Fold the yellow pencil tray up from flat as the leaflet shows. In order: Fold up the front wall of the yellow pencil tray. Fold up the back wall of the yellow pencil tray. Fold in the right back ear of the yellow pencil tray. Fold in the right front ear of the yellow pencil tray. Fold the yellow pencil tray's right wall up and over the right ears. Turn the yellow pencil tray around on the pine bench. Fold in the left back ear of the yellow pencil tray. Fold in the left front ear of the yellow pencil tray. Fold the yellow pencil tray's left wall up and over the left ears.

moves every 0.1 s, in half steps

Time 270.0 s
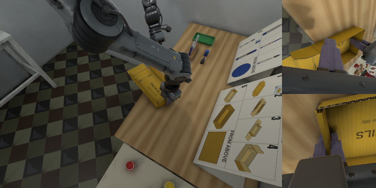C557 R528659340500600500443500582011e472542324 L523638401524576440527435429000e497553512

R498508500 L500506500
hold
hold
L500530502502500500500
L498560502
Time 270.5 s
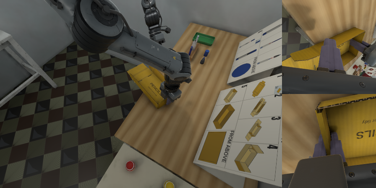C557 R528659340500600500443500582011e472542324 L524642401525576440529435430000e496554510

L498570500502500500500
L496564502
L474538507502498500500
L450510510
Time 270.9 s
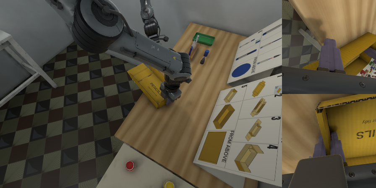C557 R528659339500600500443500582011e472542324 L523654401525576440529435429000e493558505

L438500512
L440500506
L435500482
L434500456
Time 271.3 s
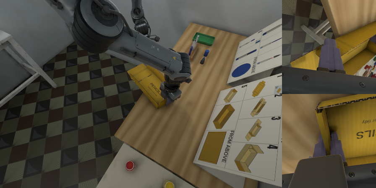C557 R528659340500600500443500582011e472542324 L507655401525577441529436429000e486559505

L458500433
L487500422
L514498431
L526498449
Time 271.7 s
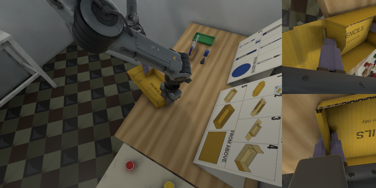C557 R528659339500600500443500582011e472542324 L502655387525577441529436429000e483564494

L543500466
L547500478
L532500491
L508492498
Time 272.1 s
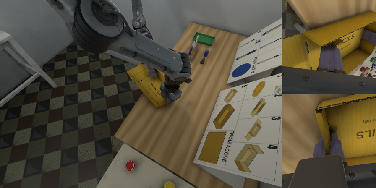C557 R528659339500600500443500582011e472542324 L511655380525577441529436429000e487566489

L490464496
L478438491
L455444482e474498509
L431466474e460504491
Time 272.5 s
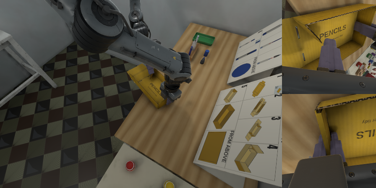C557 R528659339500600500443500582011e472542324 L506644378525577441529436429000e484565492

L417484471e455508480
L417494471500500500500e455508474
L417500471
L417502473
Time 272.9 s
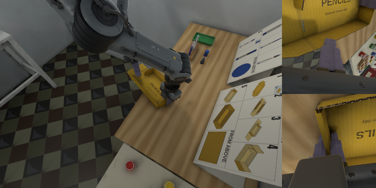C557 R528659339500600500443500582011e472542324 L488642371525577441529436429000e474567486

L419512473
L427524475
L451550484
L480568499
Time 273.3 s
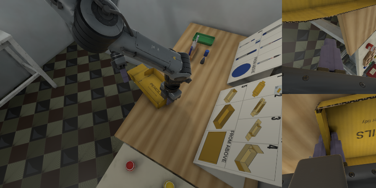C557 R528659339500600500443500582011e472542324 L473649365525577441529436429000e466568477

L501548524
L512514548
L514502560
L518500555
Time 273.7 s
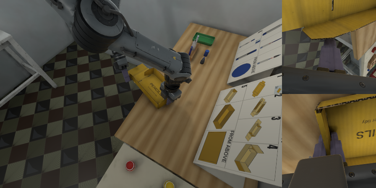C557 R528659339500600500443500582011e472542324 L474655374525577441529436429000e468567482

L538500551
L559500542
L571500516
L574500487
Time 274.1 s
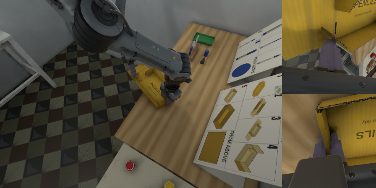C557 R528659340500600500443500582011e472542324 L486655382525577441529436429000e475566490

L557500464
L537500457
L514500453
L505500458
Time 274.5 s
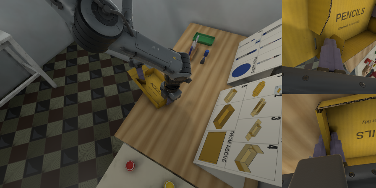C557 R528659340500600500443500582011e472542324 L495655373525577441529436429000e479568483

L499500472
hold
hold
hold
